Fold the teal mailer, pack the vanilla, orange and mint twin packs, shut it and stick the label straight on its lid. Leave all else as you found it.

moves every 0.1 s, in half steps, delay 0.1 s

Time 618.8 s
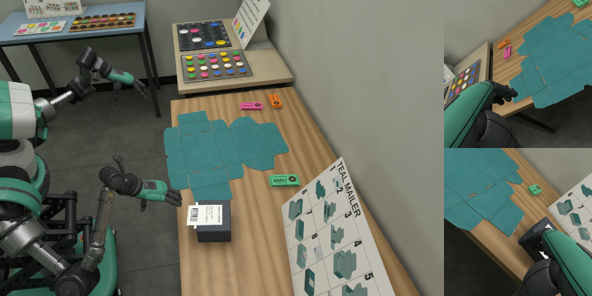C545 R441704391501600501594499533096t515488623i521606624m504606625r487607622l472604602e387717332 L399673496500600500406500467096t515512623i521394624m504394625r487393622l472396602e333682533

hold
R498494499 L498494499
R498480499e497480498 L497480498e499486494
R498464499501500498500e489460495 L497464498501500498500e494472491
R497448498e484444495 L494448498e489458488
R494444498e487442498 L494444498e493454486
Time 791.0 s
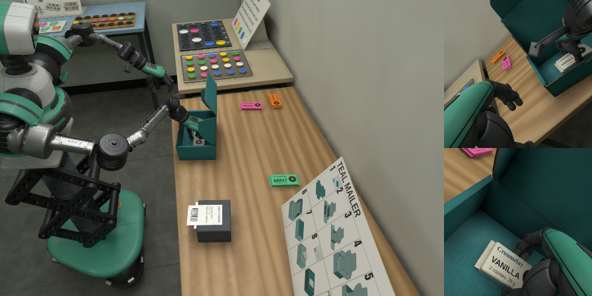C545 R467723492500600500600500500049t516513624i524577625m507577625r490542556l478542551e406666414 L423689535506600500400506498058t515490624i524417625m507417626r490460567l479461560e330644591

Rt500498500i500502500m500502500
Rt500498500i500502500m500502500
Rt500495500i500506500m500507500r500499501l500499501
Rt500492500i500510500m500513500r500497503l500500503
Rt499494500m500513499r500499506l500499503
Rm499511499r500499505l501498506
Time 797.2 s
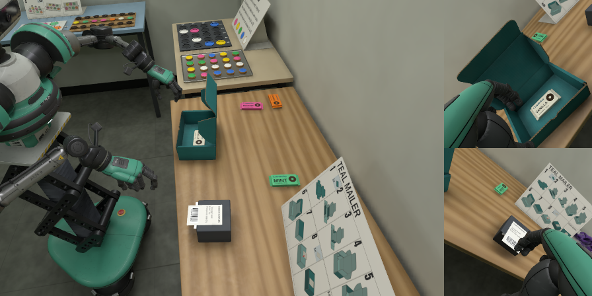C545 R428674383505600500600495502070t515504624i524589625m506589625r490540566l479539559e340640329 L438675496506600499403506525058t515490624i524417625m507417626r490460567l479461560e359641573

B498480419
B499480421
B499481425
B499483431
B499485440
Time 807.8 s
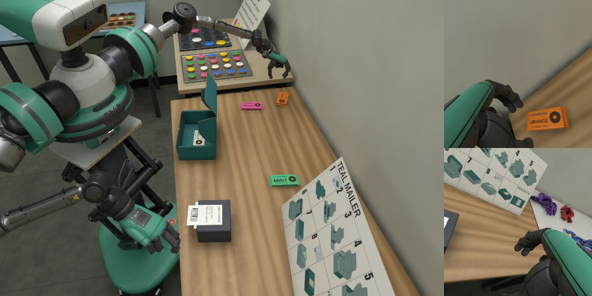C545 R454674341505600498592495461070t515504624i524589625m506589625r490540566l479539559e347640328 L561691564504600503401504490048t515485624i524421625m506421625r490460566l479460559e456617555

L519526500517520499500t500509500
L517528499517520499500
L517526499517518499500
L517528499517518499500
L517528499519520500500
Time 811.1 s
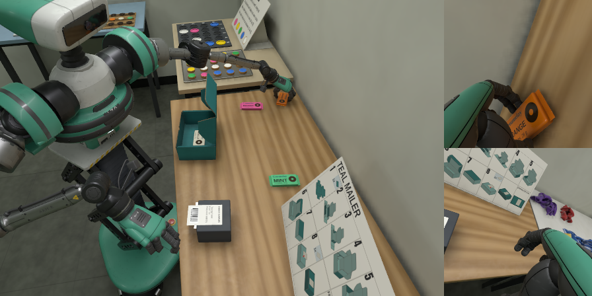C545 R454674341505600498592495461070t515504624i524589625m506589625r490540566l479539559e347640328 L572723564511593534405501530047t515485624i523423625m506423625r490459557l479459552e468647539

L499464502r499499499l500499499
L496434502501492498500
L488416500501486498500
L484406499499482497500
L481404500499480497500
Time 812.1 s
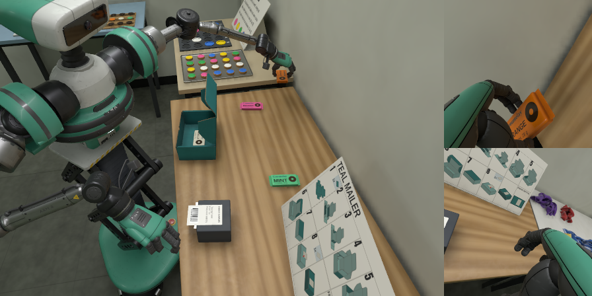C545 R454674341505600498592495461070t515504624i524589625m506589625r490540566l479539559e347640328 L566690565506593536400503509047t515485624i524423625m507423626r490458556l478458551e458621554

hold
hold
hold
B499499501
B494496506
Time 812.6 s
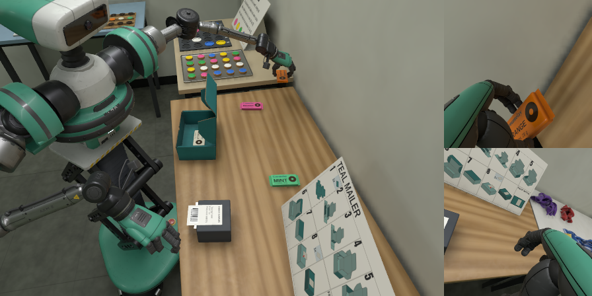C545 R454674341505600498592495461070t515504624i524589625m506589625r490540566l479539559e347640328 L566690565506593535400504509047t515485624i524423625m507423626r490458556l478458551e458621554

B487491514
B478485523
B471479531
B464474538
B460470544
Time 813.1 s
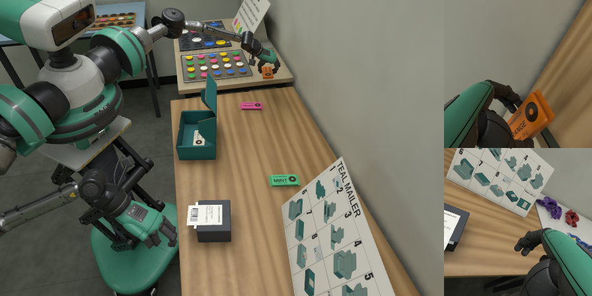C545 R450674346505600499595495468070t515504624i524589625m506589625r490540566l479539559e344640325 L545690577504593536400503501047t515485624i524423625m507423626r490458556l478458551e442621558

B456467548
B453465551
B452464552
B453464552
B454466550
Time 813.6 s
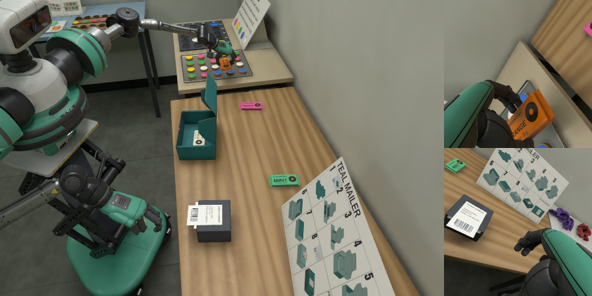C545 R438674355505600499599495486070t515504624i524589625m506589625r490540566l479539559e338640317 L491690599498593536401504484047t515485624i524423625m507423626r490458556l478458551e395621562

Lt500486498r500499499 B457469546
B462472541
B468476535
B474482527
B482488519
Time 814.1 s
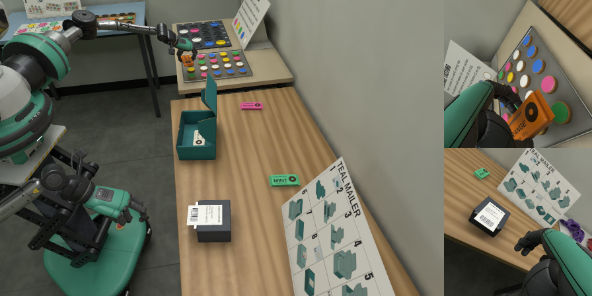C545 R427674360505600500600495500070t515504624i524589625m506589625r490540566l479539559e334640307 L444689610493593535405504469047t515485624i524423625m507423626r490457556l478458551e351621559

B490493510
hold
hold
hold
hold
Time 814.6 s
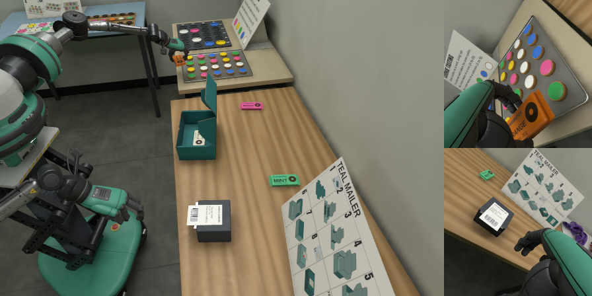C545 R425674361505600500600495503070t515504624i524589625m506589625r490540566l479539559e333640305 L436690611491593535406504467047t515485624i524423625m507423626r490457556l478458551e341621557

hold
L500498457501504498500
L505502415501506498500
L505504393501508498500
L507502395498508499500
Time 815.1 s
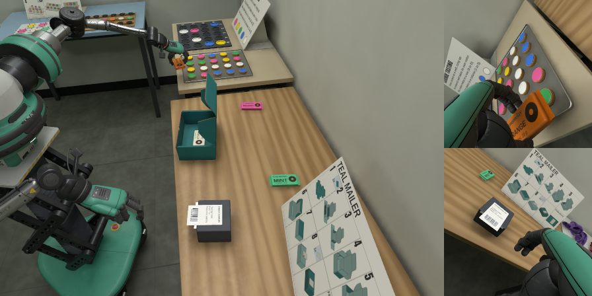C545 R425674361505600500600495503070t515504624i524589625m506589625r490540566l479539559e333640305 L436690600493593536405505470047t515485624i524423625m507423626r490457556l478458551e339617557

L505502393498508499500
L505502393498508499500
L504502395501510498500
L506502396501510498500
L505504393498508499500
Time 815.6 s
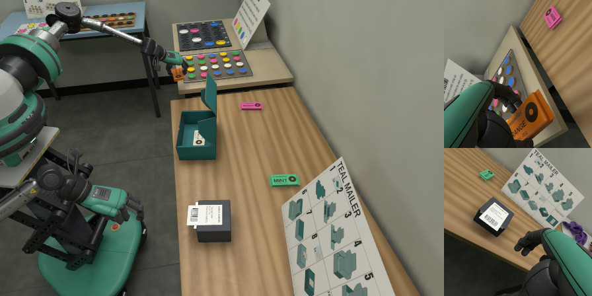C545 R425674361505600500600495503070t515504624i524589625m506589625r490540566l479539559e333640305 L437691573497593537403506477047t515485624i524423625m507423626r490457556l478458551e337613557

L505504393498508499500
L505502393501508498500
L507502395501508498500
L506502396498508499500
L506504396498508499500
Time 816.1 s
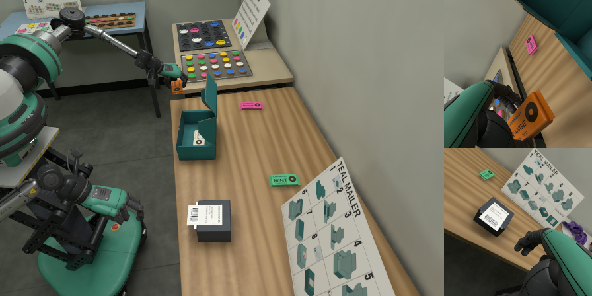C545 R425674361505600500600495503070t515504624i524589625m506589625r490540566l479539559e333640305 L439691546501593537402508484047t515485624i524423625m507423626r490457556l478458551e340618557

L504504395499508497500
L505504393501508498500t501486498m499508497
L505502393500510500500
L505502393500510500500
L504504395499508497500
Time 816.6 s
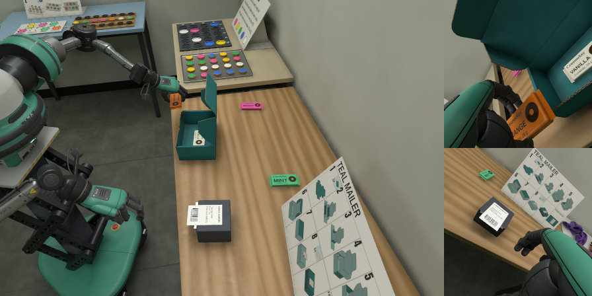C545 R425674361505600500600495503070t515504624i524589625m506589625r490540566l479539559e333640305 L440692518505593536401509492047t515485624i524423625m506423625r490457556l478458551e348633555

L506504396499508497500e550564464
L513504403500508500500
L524506415500506500500
L545512439499504502500
L567516463501504503500
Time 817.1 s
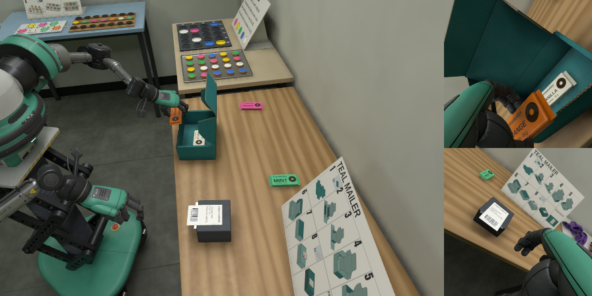C545 R425674361505600500600495503070t515504624i524589625m506589625r490540566l479539559e333640305 L444693494508593536401510498047t515485624i524423625m506423625r490457556l478458551e360650545

L588518483501502503500
L591518495501502503500m500507499
L561512502
hold
L501500503498500499500
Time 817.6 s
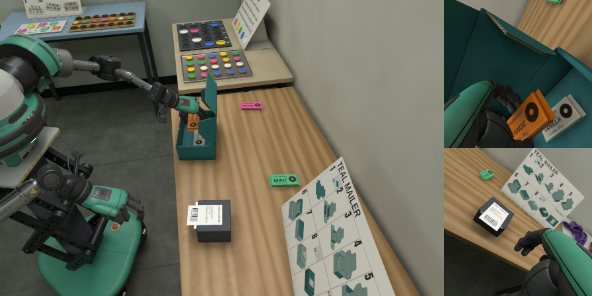C545 R425674361505600500600495503070t515504624i524589625m506589625r490540566l479539559e333640305 L463697491506593536400507500047t515485624i524423625m506423625r490457556l478458551e372657532

hold
hold
hold
hold
L509526501501500503500
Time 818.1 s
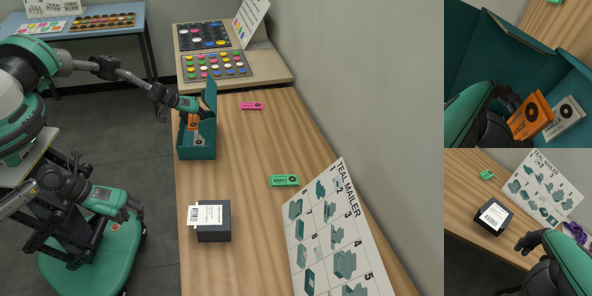C545 R425674361505600500600495503070t515504624i524589625m506589625r490540566l479539559e333640305 L463697491506593536400507500047t515485624i524423625m506423625r490457556l478458551e372657532

L516554501500500507500
L518570498501500510500
L518566498499500509500
L511554498499502504500
L504540501e503506492
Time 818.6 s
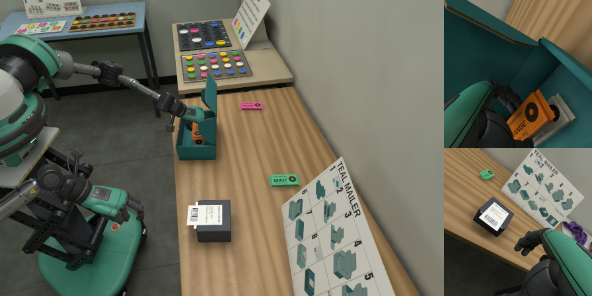C545 R425674361505600500600495503070t515504624i524589625m506589625r490540566l479539559e333640305 L466710491501593536400501500047t515485624i524423625m506423625r490457556l478458551e374661527

L499532502
L499528502
L498520499500500500500
hold
hold
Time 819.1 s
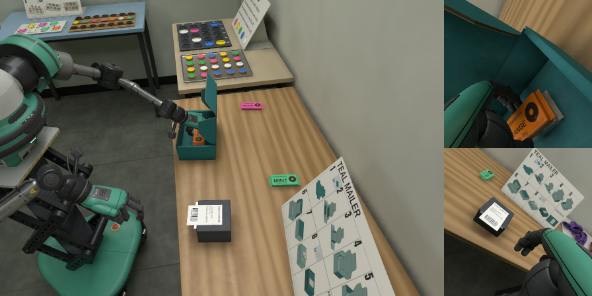C545 R425674361505600500600495503070t515504624i524589625m506589625r490540566l479539559e333640305 L467718491500593536400500500047t515485624i524423625m506423625r490457556l478458551e374663526

hold
Lt500493499i500503499m500504499
Lt499500500i500501500m500501500
Lt500501500i500499500m500499500
Lt500501500i500498500m500498500
Lt500501500i500497500m500497500
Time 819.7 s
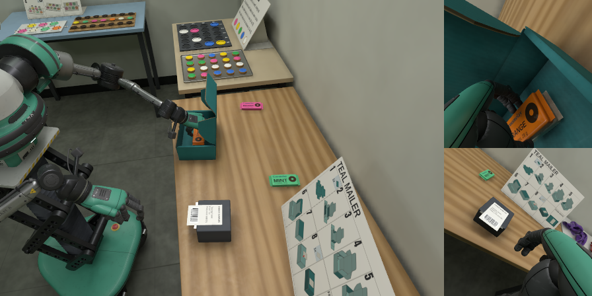C545 R425674361505600500600495503070t515504624i524589625m506589625r490540566l479539559e333640305 L466718491500593536400500500049t515487624i524422625m506423625r490457556l478458551e374663526

Lt500502500i500497500m500497500
Lt500507500i500492500m500492500r500500503l500501502
Lt500508500i500491500m500491500r500501503l501502505
Lr500502507l500501504
Lr500500504
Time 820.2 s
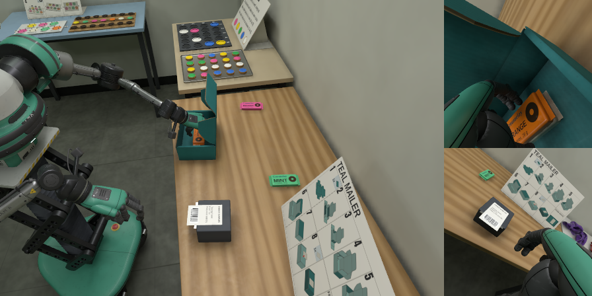C545 R425674361505600500600495503070t515504624i524589625m506589625r490540566l479539559e333640305 L466718491500593536400500500061t515492624i524415625m506415625r490458557l478459552e374663526

Lr500500504l500500502
Lr500500502
Lr500500502l500500502
Lr500500502l500500502
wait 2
L501490503486500500500r500501501
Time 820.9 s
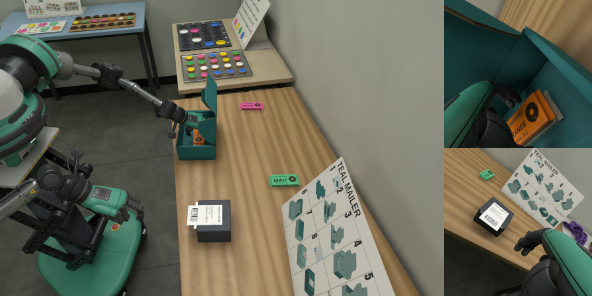C545 R425674361505600500600495503070t515504624i524589625m506589625r490540566l479539559e333640305 L466718491500593536400500500070t514496624i524411625m506411625r490459565l478460559e374663526

L499482504471500500500l501501501
L499476509463500498500
L498476506463500498500
L497470508466500497500
L495458504470500495500
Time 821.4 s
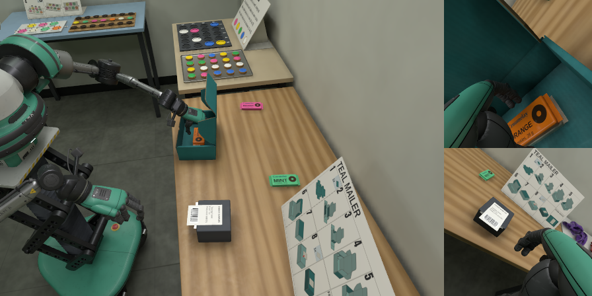C545 R425674361505600500600495503070t515504624i524589625m506589625r490540566l479539559e333640305 L466715491501598517400501500070t515496624i524411625m506411625r490460566l479461560e370661532

L487438506482500491500
L473422504493502488500
L450430510498502492500e462454551
L428448515499504494500
L417462513499506497500
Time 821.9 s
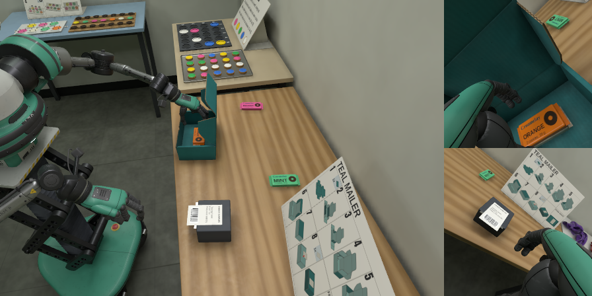C545 R425674361505600501600495503070t515504624i524589625m506589625r490540566l479539559e333640305 L461699492509600500400509501070t515496624i524411625m506411625r490460566l479461560e362654542

L420462502500508500500
L433458482501512503500
L447452460501514506500
L463446440501516506500
L472440429501518506500
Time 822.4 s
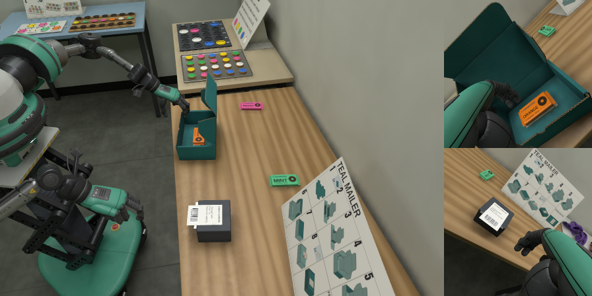C545 R425674361505600500600495503070t515504624i524589625m506589625r490540566l479539559e333640305 L443688490510600499401510509070t515496624i524411625m506411625r490460566l479461560e352640552

L475438421500520507500
L477442425500520507500
L486462452501514503500
hold
L498498499
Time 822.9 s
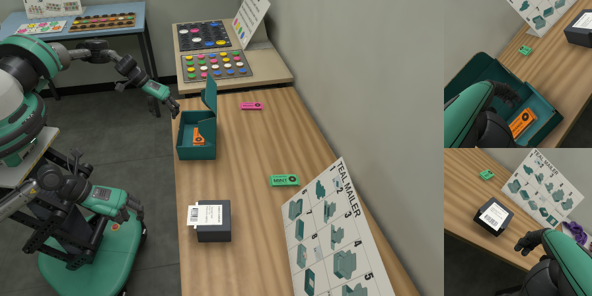C545 R425674361505600500600495503070t515504624i524589625m506589625r490540566l479539559e333640305 L436674473506600499403506524070t515496624i524411625m506411625r490460566l479461560e360645547

hold
B500500501
B503499506
B509496516
B516494528
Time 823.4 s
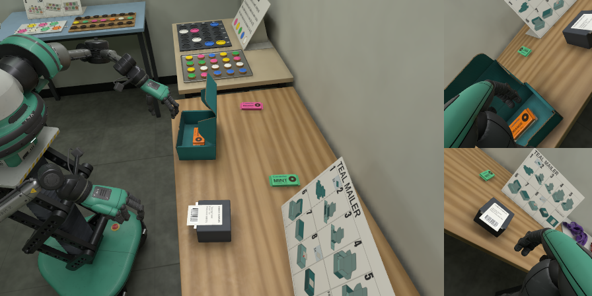C545 R425674361505600500600495503070t515504624i524589625m506589625r490540566l479539559e334640305 L436674473506600499403506524070t515496624i524411625m506411625r490460566l479461560e360645547

B523492539
B529490550
B534488559
B538487566
B542487572
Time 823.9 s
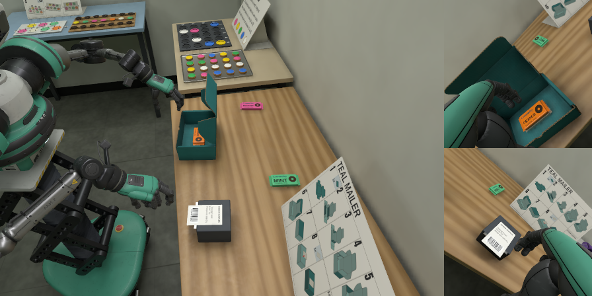C545 R447674373505600501598495518070t515504624i524589625m506589625r490540566l479539559e365640304 L440674485506600500401506509070t515496624i524411625m506411625r490460566l479461560e354645547

B544486576
B545486577
B545486577
B544486575
B541487570
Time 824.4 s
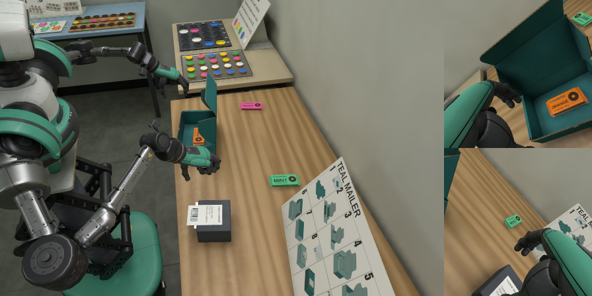C545 R479674402504600503590495544070t515504624i524589625m506589625r490540566l479539559e418640314 L444674508506600501402506483070t515496624i524411625m506411625r490460566l479461560e344645545

B537488563
B532489556
B526491547
B520493535
B514495523
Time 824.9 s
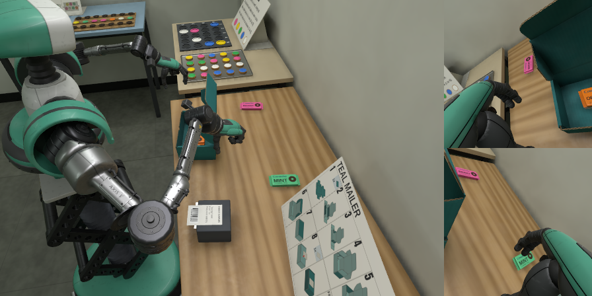C545 R498674429504600503579495561070t515504624i524589625m506589625r490540566l479539559e459640332 L442675526505600502407506463070t515496624i524411625m506411625r490460566l479461560e336645542

B507497512
hold
hold
hold
hold
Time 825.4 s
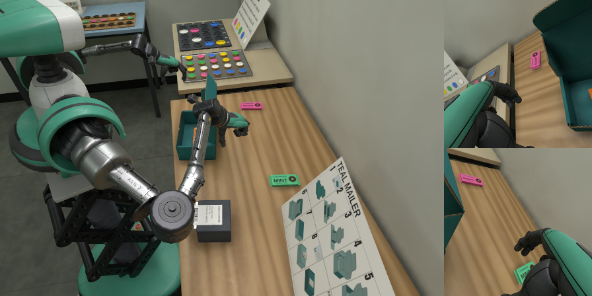C545 R502674438504600504576495565070t515504624i524589625m506589625r490540566l479539559e466640337 L440674531505600503409506458070t515496624i524411625m506411625r490460566l479461560e335645541

hold
R502504501 L502504501
R500516500e501528503 L500516500e504528498
R498534499e501554506 L498534499e507554497
R497552501499500502500e501574506 L498552499499500502500e507572497
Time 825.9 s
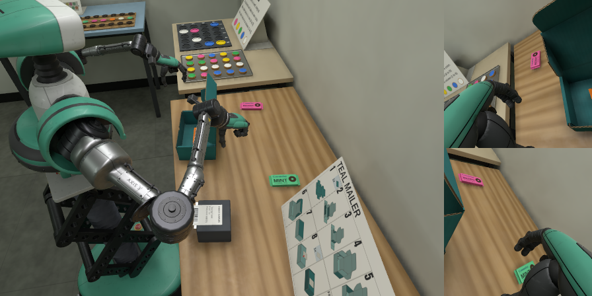C545 R503675438504600504576494565070t515504624i524589625m506589625r490540566l479539559e466641337 L441675531505600503409506458070t515496624i524411625m506411625r490460566l479461560e335647541

R502552501e501570506 L502552501e507570497
R502548501e502564504 L502548501e506566499
R500534500e504560505 L500534500e507560500
R498516499e501546506 L498516499e507544500
R498500499e498522503 L498500499e504522501
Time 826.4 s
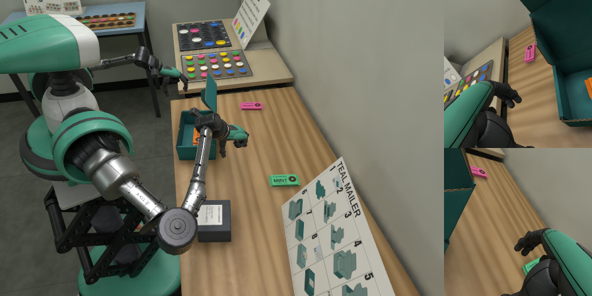C545 R502688438503600503576495565070t515504624i524589625m506589625r490540566l479539559e467659338 L441688531505600502409505458070t515496624i524411625m506411625r490460566l479461560e336664540

Re497504501 L498496499501500498500e501504498
hold
hold
R507504500500498500500i500501500
R542516494500486500500t500494500i500507500m500506500
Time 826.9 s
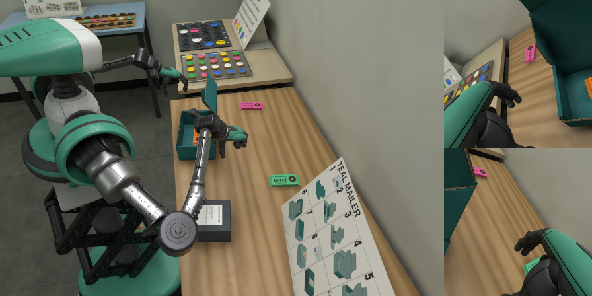C545 R502688438504600503576495565070t515504624i524589625m506589625r490540566l479539559e467662338 L440688531505600503409506458070t515496624i524411625m506411625r490460566l479461560e336667540

R578528487499474502500t500491500i500509500m500509500
R597536483499468502500
R600538482497468501500
R602538483497468501500
R602536483499466502500
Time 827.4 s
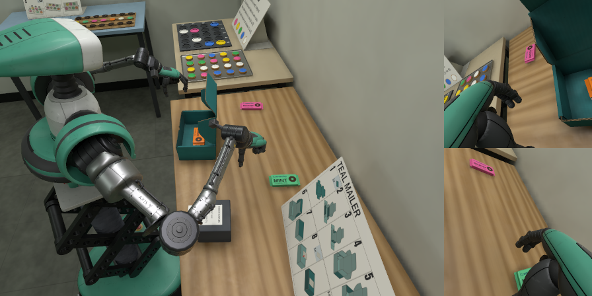C545 R520694435502600502561497579088t515495624i524598625m506598625r490540566l479539559e467663340 L440688531505600503409506458070t515496624i524411625m506411625r490460566l479461560e336667540

R602536483500466500500
R600536482498468499500
R599538484498468499500
R594534485497468501500
R559522491498478499500
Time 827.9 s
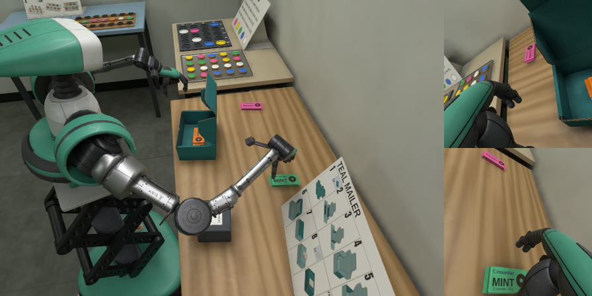C545 R546704430500600501535499594088t515495624i524598625m506598625r490540566l479539559e475668356 L440688531505600503409506458070t515496624i524411625m506411625r490460566l479461560e336667540

R521508497 L500500500
hold
hold
hold
hold
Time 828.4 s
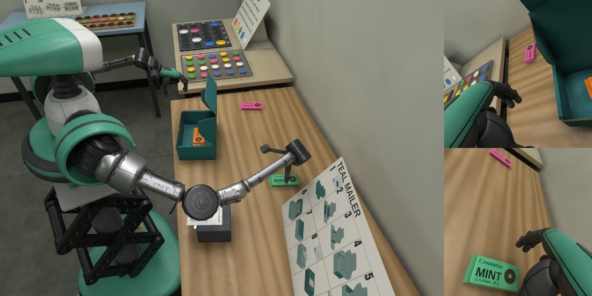C545 R554707429500600500526500597088t515495624i524598625m506598625r490540566l479539559e478667364 L440688531505600503409506458070t515496624i524411625m506411625r490460566l479461560e336667540

R501500503
hold
hold
hold
R498530506t500506500i500494500m500494500
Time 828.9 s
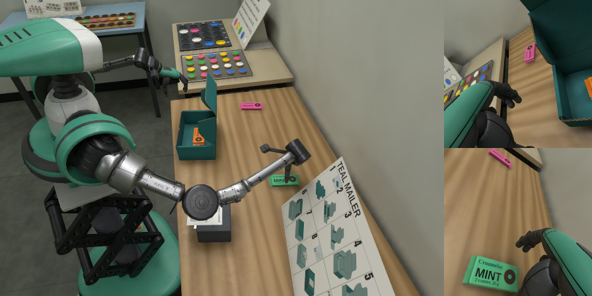C545 R554707429501600500526500597088t515495624i524598625m506598625r490540566l479539559e478667365 L441688531505600503409506458070t515496624i524411625m506411625r490460566l479461560e336667540

R496558509t500511500i500488500m500489500
R496568509t500511500i500488500m500488500
R497558505t500511500i500488500m500488500
R499548502t500511500i500488500m500488500
R498542499t500510500i500495500m500489500
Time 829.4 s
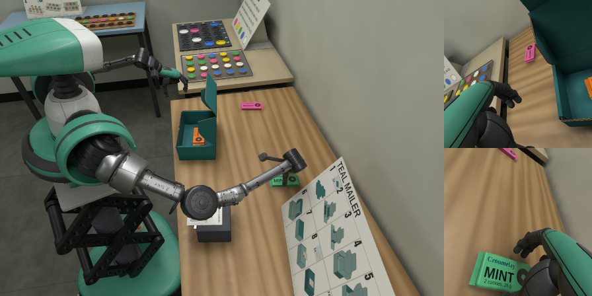C545 R553720431500600500526500597058t515509625i524582625m506583625r490540566l479539559e477670367 L441688531505600503409506458070t515496624i524411625m506411625r490460566l479461560e336667540

R500524500t500503500i500495500m500499500
Ri500499500m500499500
Rt501507499i500497499m500498499r500501498l500500499
Rt501512499i499496500m500494499r500500497l501500497
Ri499496500r500500497
Rt501514499i499494500m500492499r500500497l501501497
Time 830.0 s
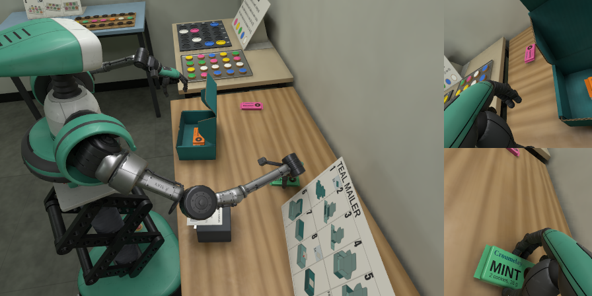C545 R553724431501600500526499597050t515513624i524576625m506579625r490540565l479539559e476672368 L440688531505600503409506458070t515496624i524411625m506411625r490460566l479461560e336667540

Ri500493499m500491498r500500497
Rr500500497l500500498
Rr500500497l500500498
hold
Rm499492499r500501497l500501498
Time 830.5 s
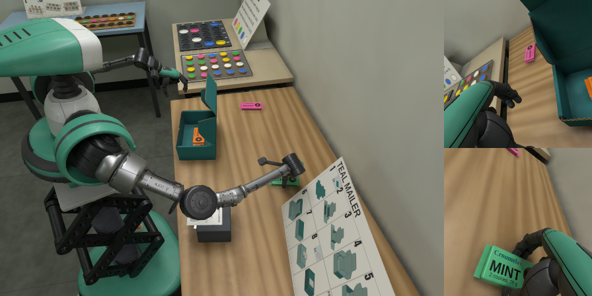C545 R553724431501600500526499597048t515513625i524575625m507578625r490540559l479540554e476672368 L440688531505600503409506458070t515496624i524411625m506411625r490460566l479461560e336667540

hold
R498500499
R498476499t501514498r499501499l500501499
R500444500
R497414501500502500500
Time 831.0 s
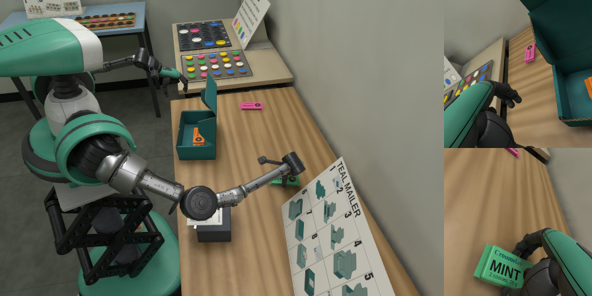C545 R553721431501600500526500597048t516513625i524575625m506578625r490541557l478541552e476672368 L441688531505600503409506458070t515496624i524411625m506411625r490460566l479461560e336667540

R487404501500504500500t500514498r500501499l500500499
R462418504500514500500
R434440509503522499500e479490426
R411460511503528499500
R399466512503532499500
